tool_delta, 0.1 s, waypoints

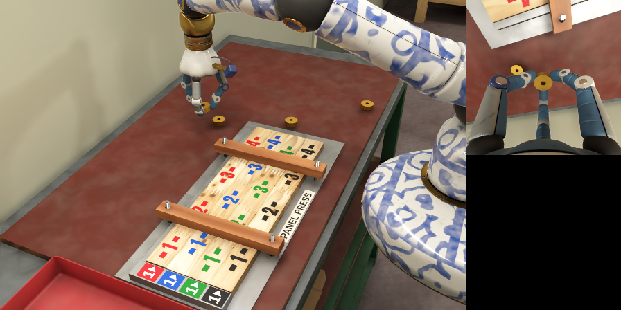R -88 616 1065, 0 100 0, -95 0 -33, 26, tips 0 -21 146, 18 10 146, -18 11 146. Base. Camera 722, -2 58 81, 100 3 0

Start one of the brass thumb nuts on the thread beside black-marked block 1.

R511500499500500480486t500507497i490494495m510495496 B500500500
